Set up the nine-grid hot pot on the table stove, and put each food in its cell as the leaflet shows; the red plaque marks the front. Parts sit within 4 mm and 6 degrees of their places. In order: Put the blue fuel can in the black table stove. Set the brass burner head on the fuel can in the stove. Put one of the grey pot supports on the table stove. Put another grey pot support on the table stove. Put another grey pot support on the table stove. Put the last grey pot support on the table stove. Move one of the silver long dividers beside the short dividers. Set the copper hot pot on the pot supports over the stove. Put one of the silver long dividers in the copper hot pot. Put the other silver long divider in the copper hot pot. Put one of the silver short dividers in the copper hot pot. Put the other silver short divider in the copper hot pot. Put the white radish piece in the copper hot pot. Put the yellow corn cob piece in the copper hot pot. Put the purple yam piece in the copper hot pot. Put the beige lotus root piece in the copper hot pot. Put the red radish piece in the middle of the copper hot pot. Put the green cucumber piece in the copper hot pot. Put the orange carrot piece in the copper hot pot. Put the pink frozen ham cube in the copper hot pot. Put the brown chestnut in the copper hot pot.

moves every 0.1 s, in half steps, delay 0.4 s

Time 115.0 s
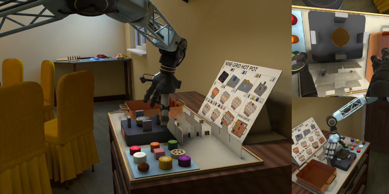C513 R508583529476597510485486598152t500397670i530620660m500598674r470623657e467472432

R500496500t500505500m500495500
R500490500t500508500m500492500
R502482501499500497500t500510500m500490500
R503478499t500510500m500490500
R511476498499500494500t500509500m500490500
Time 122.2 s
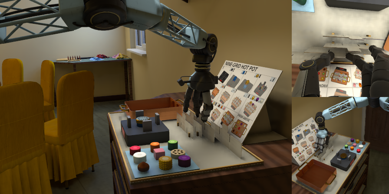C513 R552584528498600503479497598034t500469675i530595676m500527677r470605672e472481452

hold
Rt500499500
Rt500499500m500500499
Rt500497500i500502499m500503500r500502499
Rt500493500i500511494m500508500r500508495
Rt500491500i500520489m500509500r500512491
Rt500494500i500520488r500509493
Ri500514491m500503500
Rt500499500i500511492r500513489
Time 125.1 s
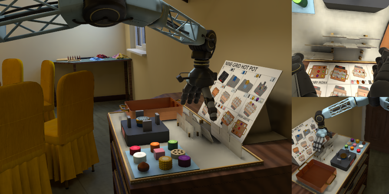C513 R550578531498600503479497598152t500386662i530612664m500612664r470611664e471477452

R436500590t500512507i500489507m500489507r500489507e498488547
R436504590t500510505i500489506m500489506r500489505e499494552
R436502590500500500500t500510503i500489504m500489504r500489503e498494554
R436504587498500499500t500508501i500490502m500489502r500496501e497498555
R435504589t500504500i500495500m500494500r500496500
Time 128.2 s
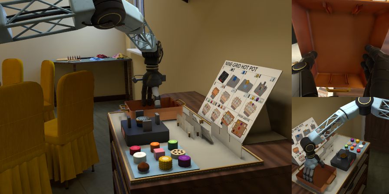C513 R507592594499600500480500598144t500415676i530582678m500582678r470582678e467480494

R501500496t500495500i500505500m500505500r500506500
R502498494t500494500i500508499m500507500r500506500
Rt500494499i500510497m500510498r500509498
R502500494t500488496r500508498
R502500494t500487494i500507497m500507497r500507497
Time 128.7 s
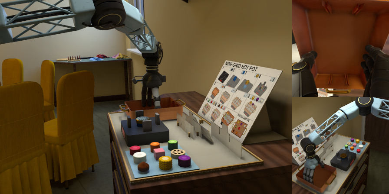C513 R507592594500600500480500598149t500413676i530585678m500585678r470585678e467480494

R502500494t500485493i500508497m500508496r500507497
R502500494t500482491i500509496m500509495r500508496
Rt500480490i500510496m500510495r500509496
Rt500479489i500511495m500511495r500510495
Rr500511495
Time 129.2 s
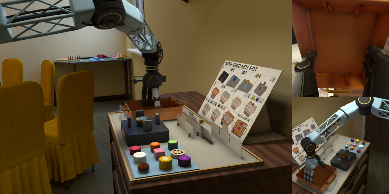C513 R507592593500600500480500598152t500414678i530590677m500590678r470590678e467480494

R501500498501500498500i500512494m500512494r500512494
Rt500480490i500513494m500513494r500513494
Ri500514494m500514494r500514494
Ri500515493m500515493r500515493
R500490500t500478490i500515493m500515493r500515493
R498474499t500478490i500516492m500516492r500515492
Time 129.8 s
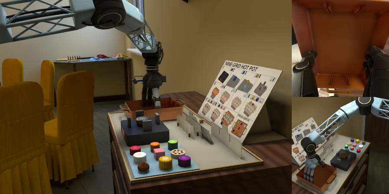C513 R507592593500600500480501598152t500414677i530591677m500591677r470591677e467479493

R499450494503504499500m500516492r500516492
R498428489502508501500t500479490i500516491m500516492r500516492e498460477
R494420477500516500500i500516491m500516492r500516492e496448469
R491420463500526500500t500477489i500516491m500516491e495438456
R487426446500536500500t500477489i500516491m500516491r500516491
R485438435502542501500
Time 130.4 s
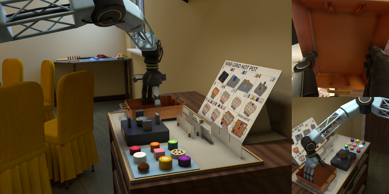C513 R507585591500600500483500599152t500417678i530593677m500593677r470593676e467474491

R486456431499544502500t500476489i500517491m500517491
R484466430499546502500r500516491e488448442
R484474430499546502500t500475488r500517491
R484480430501546503500
R484482430501544503500t500474487m500516491
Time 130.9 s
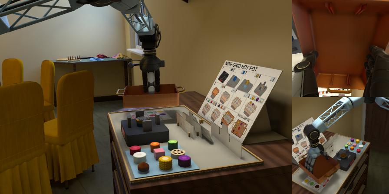C513 R504569578501600500515500599152t500417679i530594676m500594676r470594676e465457478

R483484431499544502500t500473487e481454449
R484484430500546500500t500472486i500517491e480456451
R484484430500546500500e477456451
R486482431499544502500t500471486
R484482430499544502500t500471485m500517490
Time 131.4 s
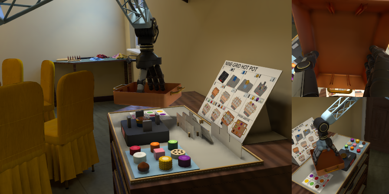C513 R500566562500600500551500586152t500419679i530595676m500595676r470595676e461445464

R483486431499544502500t500471485i500517490
R484486430500546500500t500470484
R485488432502544501500i500518490e470462459
R486492434502542501500m500519490r500518490e471466460
R487500444499536502500e478476471
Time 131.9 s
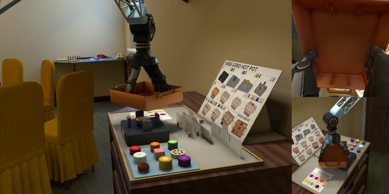C513 R496563544500600500582500558152t500418679i530595676m500595676r470595676e454433453

R490506457499526502500i500519490r500519490
R493516478500514500500i500519489r500519489
R497520491i500520489m500520489
R498514499500500500500r500519489
Rr500520489
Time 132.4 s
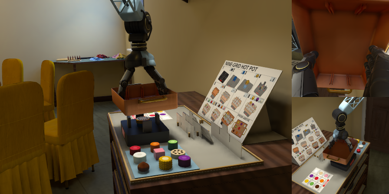C513 R493563528500600500597500523152t500418678i530594676m500594676r470594676e448426446

Ri500520488m500520489
hold
Ri500521488m500520489
hold
Rm500521488r500520488
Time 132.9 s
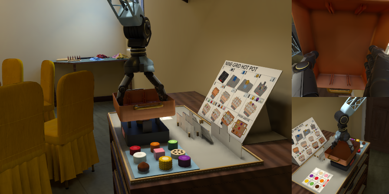C513 R492567526500600500598500519152t500419678i530594676m500594676r470594676e448427446

hold
Ri500521488r500520488
Rr500521489
hold
Rm500521488
hold
Ri500522487r500521487
Rt500469485m500522487
hold
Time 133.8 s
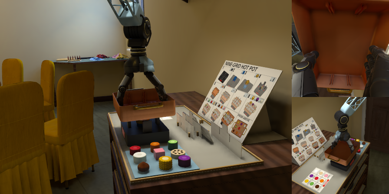C513 R492567526500600500598500519152t500419678i530595676m500595676r470595676e448427446

Rr500521487
Rt500470485r500521487
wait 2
R501504498499500502500
R503512499499498504500i500522487
R503520499
R503516499
R500508500t500469484m500522487r500522488
hold
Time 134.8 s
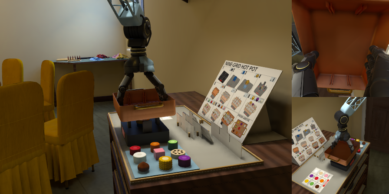C513 R492568526499600499598501520152t500419679i530595675m500595676r470595675e450428447

hold
Ri500522487
Rt500467484
hold
Rr500521487
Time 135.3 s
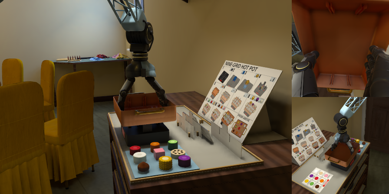C513 R493572526497600500598503520152t500420679i530595675m500595675r470596676e451430447

R500496500t500490495i500503499m500502499r500501500
R503496499t500494497i500495502m500494502r500493502
R504496501t500495497i500491502m500490502r500488502
R504498501i500489502m500490502
R504500501t500498499i500493501m500493501r500494500
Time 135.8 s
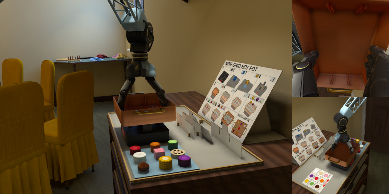C513 R493571526498600500598502520151t500420678i530595676m500594676r470594676e451430447

R504500501t500503501i500497501m500497501r500498501
R504500501t500513503i500494502m500494502r500494502
Rt500499500i500499500m500499500r500500501
Rt500500501i500499500m500499500r500498500
Rt500493498i500502499m500502499r500502499
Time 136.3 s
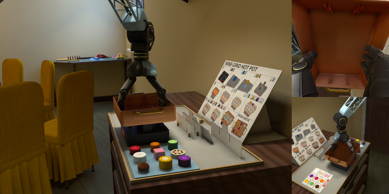C513 R494571526498600500598502520142t500417676i530583678m500583678r470582678e451431447

Rr500502499
R500492500e500500493
R500480500
R500464500
R500450500
R500450500
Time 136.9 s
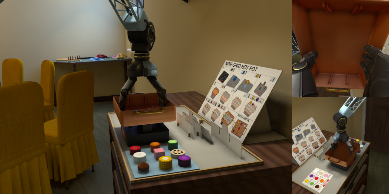C513 R494571527498600500598502520143t500416676i530582678m500582678r470582678e452431447

R500458500e485482490
R500474500
R500488500
hold
hold
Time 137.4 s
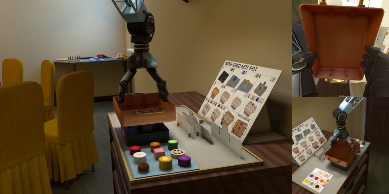C513 R494560527498600500598502520144t500415676i530582678m500582678r470582678e447425445

hold
Ri500503499r500503499
Rt500498500i500512496m500503500r500514496
Rt500495500i500523491m500505500r500526490
Rt500494501i500532485m500507500r500527488
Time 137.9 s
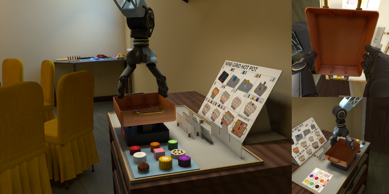C513 R494559527498600500598502520144t500415676i530582678m500582678r470582678e447425444

Rt500495500i500526486r500526484
Rr500517488
Rt500499500i500509493r500511492
Ri500506495
hold
R501490498t500504500m500497500
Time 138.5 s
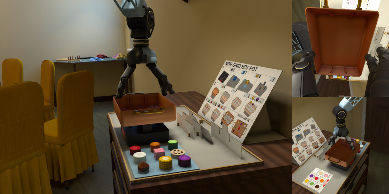C513 R494559527498600500598502520152t500408676i530618663m500590678r470617663e447425444

R503472499t500508500m500493500
R523460501t500510500m500491500
R557460501499500497500t500510500m500490500e504506498
R588472500501500496500t500510500m500490500e519524500
R603486500502500494500t500508500m500490500e527536506
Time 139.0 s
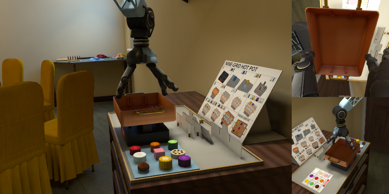C513 R495556526498600500598502520152t500411676i530625657m500586678r470625657e446424444

R606496503502500494500t500506499m500490499e532542514
R609504502500500493500t500506499m500489499e536548519
R612510501501500491500t500506500m500489500e536550521
R609516502501500491500t500507500m500489500e537554524
R603528503501500491500t500508500m500489500e537560527
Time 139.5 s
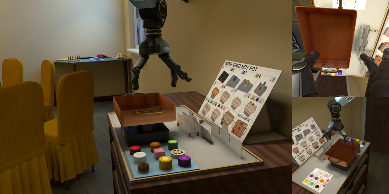C513 R515550527501600501598499520121t500425676i530625657m500570678r470625657e451430445

R599544503t500509500m500489500e538568530
R583562502502500494500t500509500m500489500e534570525
R559578501502500494500t500509500m500489500e531566523
R533578500t500509500m500495500e522554514
R515564503t500509499m500495500e513536509
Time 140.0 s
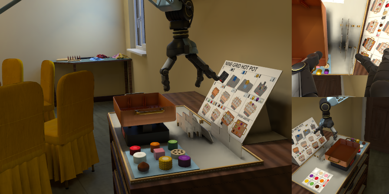C513 R542556527506600501598494520094t500435676i530625657m500553678r470625657e461445452

R504540501t500509500e508520503
Rt500509500m500497500
R498504499t500505500m500499500
Rt500505499i500498502m500490498r500499501
Rt500501500i500500499m500499500r500500499
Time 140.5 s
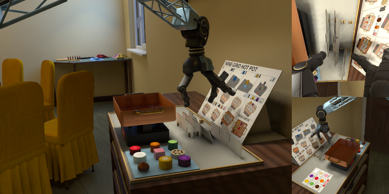C513 R551572528508600502598492520071t500447676i530625657m500542678r470625657e466458455

Rt500504500i500500499
Rt500504500i500501499
Rr500505496
Rr500505496
R500508500
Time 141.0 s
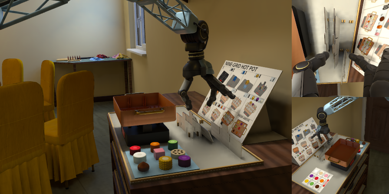C513 R551572527508600502598491520062t500454676i530623657m500539678r470622660e466458455

R500526500500502500500r500502498
R500538500
R499540502
R499534502
R500532500
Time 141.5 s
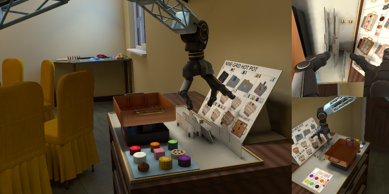C513 R551573527509600502598491520060t500457676i530625657m500540678r470624657e467459456

R500526500
Re502510497
hold
hold
hold
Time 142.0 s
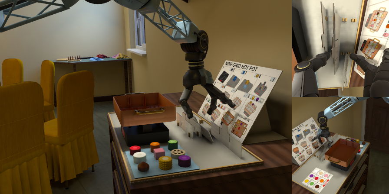C513 R551583527508600502598491519060t500457676i530625657m500540678r470625657e468464457

hold
Rt500503500m500497500
Rt500505500m500495500
hold
Rt500505500m500495500
Rt500499500m500495500
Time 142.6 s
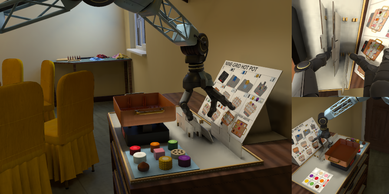C513 R551584527509600502598491519059t500457676i530625657m500540678r470625657e468464456

Rm500495500
Rt500498500m500495500
Rm500495500
Rm500495500
Rm500495500
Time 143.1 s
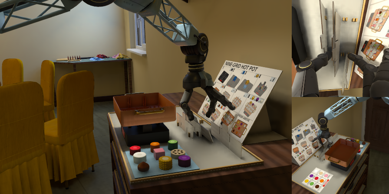C513 R551584527509600502598491519048t500460676i530625657m500531678r470625657e468464456

Rm500495500
Rm500495500
Rm500495500
Rm500495500
Rm500495500
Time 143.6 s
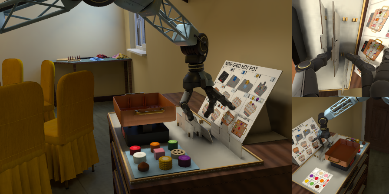C513 R551584527509600502598491519041t500459676i530625657m500524678r470625657e468464456

Rm500495500
Rm500495500
Rm500495500
Rm500495500
Rm500495500
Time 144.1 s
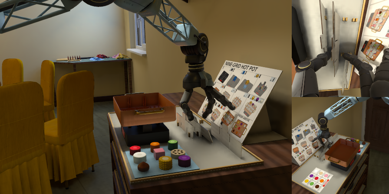C513 R551584527509600502598491519034t500459676i530625657m500517678r470625657e468464456

Rm500495500
Rt500501500m500499500
Rt500506499i500498502m500494497r500498502
Rt500501500i500501500m500499500r500500499
Rt500504500m500499500r500500499
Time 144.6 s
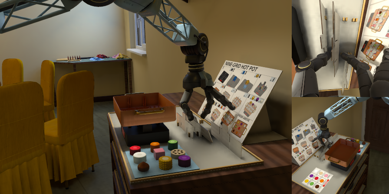C513 R551584527509600502598491519026t500459676i530625657m500509678r470625657e468464456

Rt500504500m500500501r500501499
hold
Rt500504500
Rt500504500
Rt500504500
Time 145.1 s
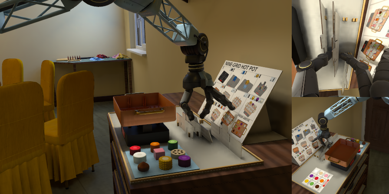C513 R551584527509600502598491519020t500463676i530625657m500507677r470624657e468464456

Rt500504500
Rt500504500
Rt500504500
Rt500504500
Rt500504500
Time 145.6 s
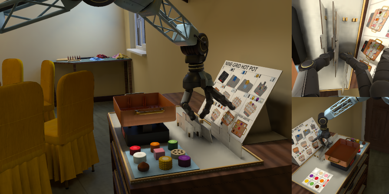C513 R551584527509600502598491519015t500469675i530624657m500507678r470625657e468464456

Rt500504500
Rt500504500
Rt500504500
Rt500504500
Rt500504500
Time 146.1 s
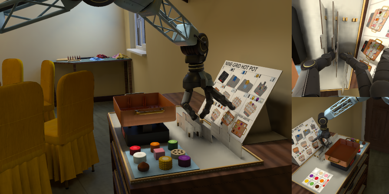C513 R551584527509600502598491519009t500474675i530624657m500507678r470625657e468464456

Rt500504500
Rt500504500
Rt500504500
Rt500504500
Rt500504500
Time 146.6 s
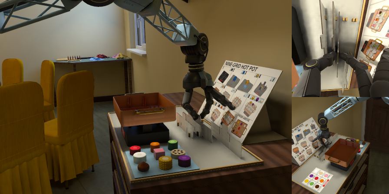C513 R551584527509600502598491519004t500480675i530624657m500507678r470625657e468464456

Rt500501500m500497499
Rt500505498i500498502m500489495r500495504
Rt500510495i500494505m500481490r500493506
Rt500513494i500490508m500480489r500492506
Rm500480490r500492506
